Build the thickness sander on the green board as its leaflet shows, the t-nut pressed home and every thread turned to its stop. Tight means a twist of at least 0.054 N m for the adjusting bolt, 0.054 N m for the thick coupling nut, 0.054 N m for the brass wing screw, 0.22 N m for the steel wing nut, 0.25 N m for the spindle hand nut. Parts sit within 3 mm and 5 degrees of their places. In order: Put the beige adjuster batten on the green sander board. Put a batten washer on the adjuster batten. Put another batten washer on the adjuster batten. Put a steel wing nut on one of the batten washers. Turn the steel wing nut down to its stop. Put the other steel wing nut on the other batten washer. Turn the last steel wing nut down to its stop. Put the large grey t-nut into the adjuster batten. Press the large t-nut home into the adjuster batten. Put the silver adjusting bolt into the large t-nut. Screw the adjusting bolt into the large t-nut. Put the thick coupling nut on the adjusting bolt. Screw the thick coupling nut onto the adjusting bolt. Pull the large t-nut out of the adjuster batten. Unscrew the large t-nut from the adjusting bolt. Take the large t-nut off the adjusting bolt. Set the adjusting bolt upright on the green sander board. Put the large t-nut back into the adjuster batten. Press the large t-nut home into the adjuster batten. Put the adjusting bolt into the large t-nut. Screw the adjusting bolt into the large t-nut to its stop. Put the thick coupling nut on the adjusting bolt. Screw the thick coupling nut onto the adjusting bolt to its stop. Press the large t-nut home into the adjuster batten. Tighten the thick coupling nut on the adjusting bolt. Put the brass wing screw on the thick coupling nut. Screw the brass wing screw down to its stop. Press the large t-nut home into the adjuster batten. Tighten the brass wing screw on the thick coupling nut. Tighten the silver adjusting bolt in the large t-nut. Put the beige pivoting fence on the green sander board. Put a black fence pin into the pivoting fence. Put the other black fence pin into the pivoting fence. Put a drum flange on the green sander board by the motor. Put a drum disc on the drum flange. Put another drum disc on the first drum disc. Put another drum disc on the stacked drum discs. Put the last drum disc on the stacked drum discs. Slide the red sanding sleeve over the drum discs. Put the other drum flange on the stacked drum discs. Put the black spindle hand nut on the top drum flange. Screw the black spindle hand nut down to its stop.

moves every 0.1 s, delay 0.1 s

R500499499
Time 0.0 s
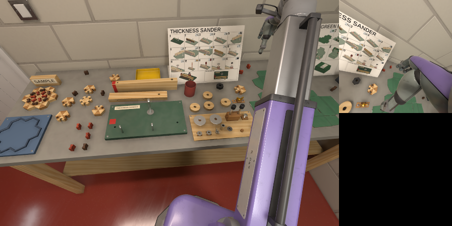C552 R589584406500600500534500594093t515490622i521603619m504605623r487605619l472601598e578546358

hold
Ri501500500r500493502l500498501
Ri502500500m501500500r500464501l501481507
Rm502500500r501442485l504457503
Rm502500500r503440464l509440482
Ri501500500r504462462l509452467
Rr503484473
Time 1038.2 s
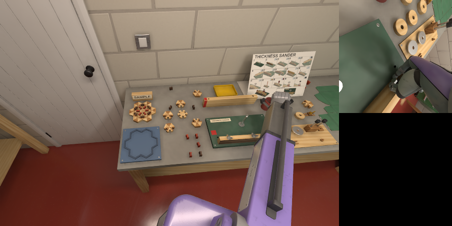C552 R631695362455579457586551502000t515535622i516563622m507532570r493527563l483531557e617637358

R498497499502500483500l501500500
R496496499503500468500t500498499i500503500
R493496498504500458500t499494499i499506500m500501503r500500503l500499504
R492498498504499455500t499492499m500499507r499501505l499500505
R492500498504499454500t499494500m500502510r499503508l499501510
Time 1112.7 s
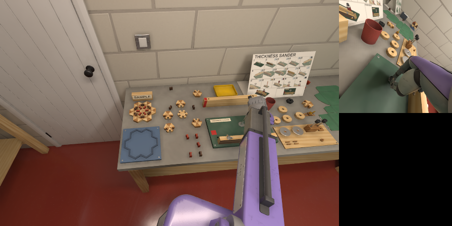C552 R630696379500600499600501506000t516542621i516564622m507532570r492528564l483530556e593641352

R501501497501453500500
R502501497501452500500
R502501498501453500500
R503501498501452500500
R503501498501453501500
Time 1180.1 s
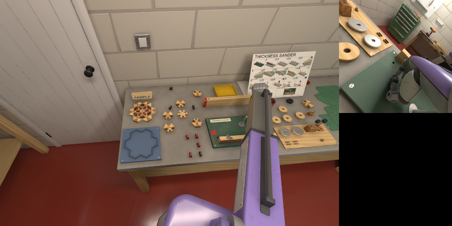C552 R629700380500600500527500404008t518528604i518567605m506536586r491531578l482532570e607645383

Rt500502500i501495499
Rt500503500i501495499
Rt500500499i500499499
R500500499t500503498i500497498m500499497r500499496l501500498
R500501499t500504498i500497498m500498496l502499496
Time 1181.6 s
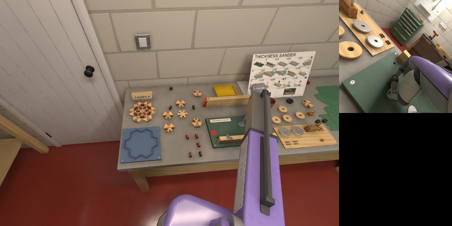C552 R629699380500600500539500408001t518531604i518563604m507532574r492528568l484530558e606645382

R501501498501449500500
R501501498500445500500
R501501498500445500500m500501498r500500497l501500500
R501502499500445500500
R501502499501445499500
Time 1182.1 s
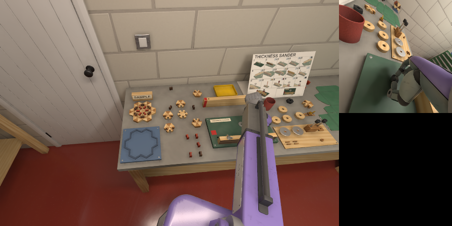C552 R630699379499600500596501471001t518531604i518563604m507532571r492528565l483531557e594644364

R501502500501445499500
R501502500501445500500
R501502500501446500500
R501502500501447500500
R501502500501448500500
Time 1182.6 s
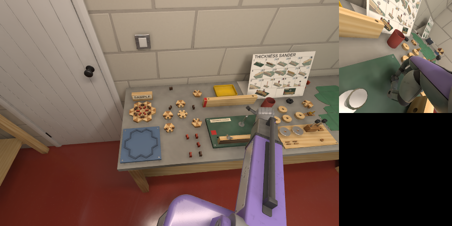C552 R630699380500600499580501560002t518531604i518563604m507533570r492528565l484531556e597643341

R501502500501449501500
R501502501501449501500
R500502501501447501500
R500502501501445501500
R500502501501445501500
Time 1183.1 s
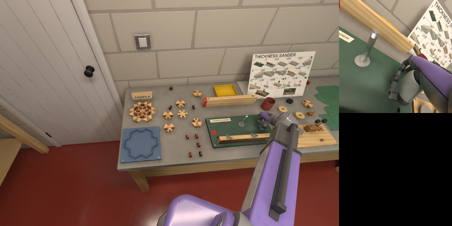C552 R630699380500600499504501600002t518531604i518563604m507533570r492528565l484531556e615643333

R500502501501444501500
R499502501500445501500
R499502501500445501500
R498502500500445501500
R498502500500444501500
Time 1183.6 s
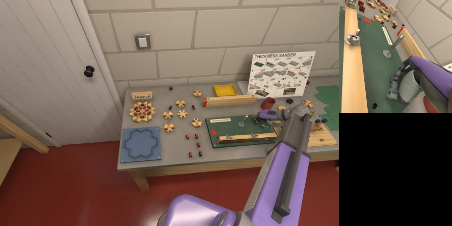C552 R630699381501600501421500561002t518531604i518564604m507533570r492528565l484531556e636644346

R498502500499445501500
R499501500499449500500
R499501499499456500500
R499501499499470500500
hold
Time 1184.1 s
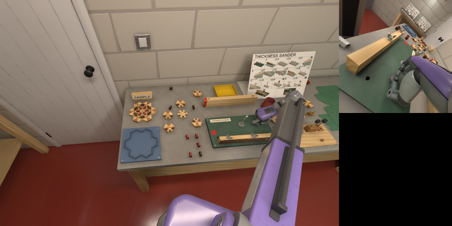C552 R629699381500600501402500481002t518531604i518564604m507533570r492528565l484531556e641645368

R500501499499496500500
hold
hold
Rt500502499i501496499
R500500499t500501500i500499500r500500499l500500501
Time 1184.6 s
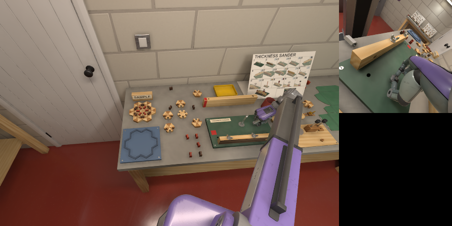C552 R629699381500600500403500474002t518531604i518564604m507533570r492528565l484531556e640645371

Rt500499500i500501500r500501500l500501500
Rr499500500l501500500
Rt500498500i500502500r500500499l501500500
Rt500498500r500499500
R500499499t500496500i499505501
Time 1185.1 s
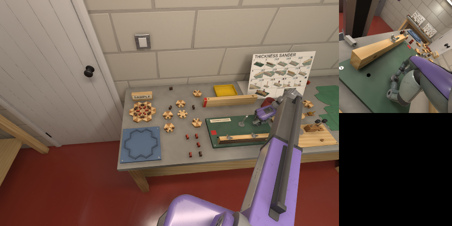C552 R629699381500600500403500474004t518530604i518565604m507533570r492528565l484531556e640645371

Rt499494500i498508501m500501507r500500503l499500502
Ri498508501m500501511r499503507l499500509
Ri499504500m499502511r499502507l499500507
Ri500501500m499503508r499502507l500500507
R500499499500510500500i500499500m500502506l500500505
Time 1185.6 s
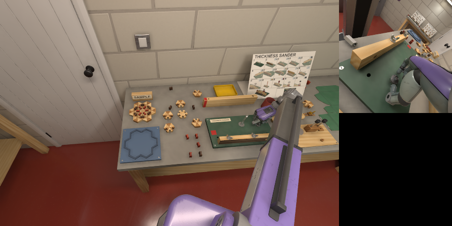C552 R629699381500600500403500474015t517523604i517573605m506534581r491530573l483531563e640645371

R500499498500528500500m500501503r500501503l500500505
R501499498501544500500m500501502r500501503l500501503
R501499498501554500500m500501502l500501502
R501499498501558500500l500501502
R501499498501559500500l500501502
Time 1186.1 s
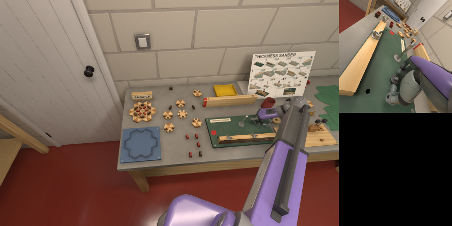C552 R629699381500600500407500536016t517523604i517573605m506536586r491531578l482531568e641645358

R501499497501560500500l500501502
R500499498501560500500
R500499498501559500500
R500499498501559499500
R500499497501558499500
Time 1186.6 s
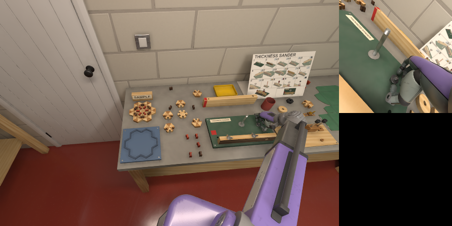C552 R630699380499600499483501599016t517523604i517573605m507536587r491531579l482532570e626644336

R499498498501555498500
R499499498500552498500
R498499499500551499500
R498499499500550499500
R499498500500553498500
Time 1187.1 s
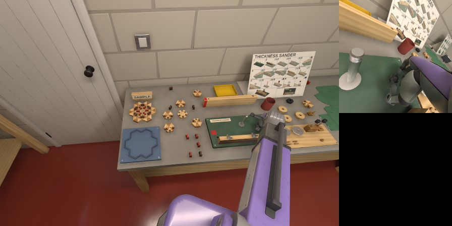C552 R630700379498600500568501573016t517523604i517573605m507536587r491531579l482532570e604643334

R499498500499556498500
R499498500499559498500
R499499500499560499500
R499499500499560499500
R499499500499560499500
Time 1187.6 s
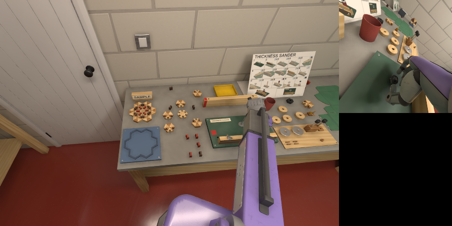C552 R629699379499600502598501483016t517523604i517573605m507536587r491531579l482532570e592644354

R499499500498559500500
R499499500498558501500
R500499501498552501500
R500499501499543500500
R500499500499526500500
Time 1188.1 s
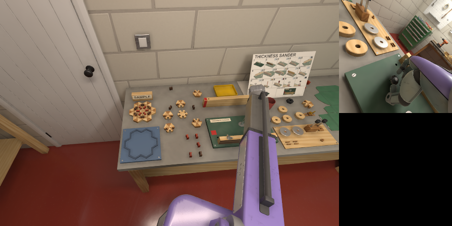C552 R629699379500600501542501409016t517523604i517573605m507536587r491531579l482532570e602644378

R500498499499511501500
hold
hold
R500499499500500500500
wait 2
R500500500t500503500i500497500
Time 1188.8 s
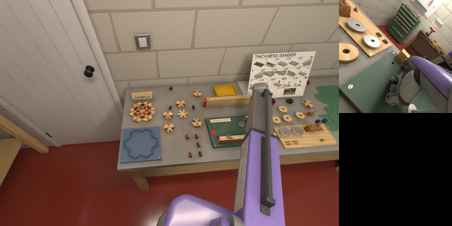C552 R629699379500600500527500404016t517523604i517573605m507536587r491531579l482532570e607644382

R499500500t500505500i500495500
hold
Ri501495500
Ri501495500
Rt501502500i501495499
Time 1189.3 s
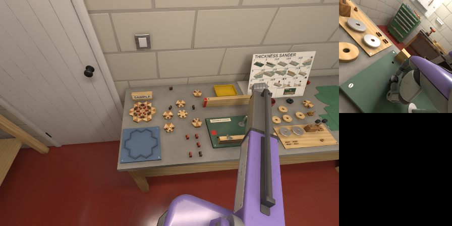C552 R628699380500600500527500404008t517528604i518567605m507536587r491531579l482532570e607645383

Rt500502500i500495499
Rt500499500i500495499
Rt500501499i500498499r500500499
Rt500503498i500497498m500498496r500499496l501500497
R500500499t501504498i501497498l501499496
